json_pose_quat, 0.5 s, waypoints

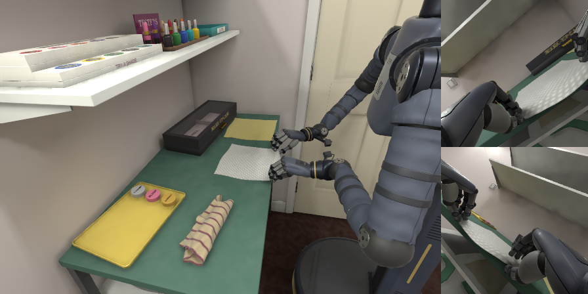R 422 -120 474, 58 50 -64, 49 42 76, 18, tips 15 29 125, 21 61 126, 4 63 125, -13 65 121, -28 66 109. L 387 69 475, 66 7 -75, -74 -8 -67, 2, tips 15 -35 125, 21 -51 126, 4 -54 126, -13 -50 122, -28 -49 109. Base. Camera 230 784 1021, 40 -77 -50, -90 -44 -6
{"right": {"position": [0.422, -0.120, 0.474], "rotation": [0.174, 0.377, 0.825, 0.384], "gripper": 0.018, "thumb": [0.015, 0.029, 0.125], "index": [0.021, 0.061, 0.126], "middle": [0.004, 0.063, 0.125], "ring": [-0.013, 0.065, 0.121], "little": [-0.028, 0.066, 0.109]}, "left": {"position": [0.387, 0.069, 0.475], "rotation": [0.266, -0.696, 0.624, -0.237], "gripper": 0.002, "thumb": [0.015, -0.035, 0.125], "index": [0.021, -0.051, 0.126], "middle": [0.004, -0.054, 0.126], "ring": [-0.013, -0.050, 0.122], "little": [-0.028, -0.049, 0.109]}, "base": [0.000, 0.000, 0.000]}

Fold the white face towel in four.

{"right": {"position": [0.421, -0.122, 0.475], "rotation": [0.171, 0.378, 0.828, 0.377], "gripper": 0.000, "thumb": [0.015, 0.040, 0.124], "index": [0.021, 0.049, 0.125], "middle": [0.004, 0.054, 0.125], "ring": [-0.013, 0.056, 0.121], "little": [-0.028, 0.056, 0.109]}, "left": {"position": [0.387, 0.068, 0.477], "rotation": [0.269, -0.694, 0.621, -0.244], "gripper": 0.000, "thumb": [0.017, -0.064, 0.115], "index": [0.019, -0.036, 0.120], "middle": [0.005, -0.043, 0.123], "ring": [-0.013, -0.047, 0.122]}}
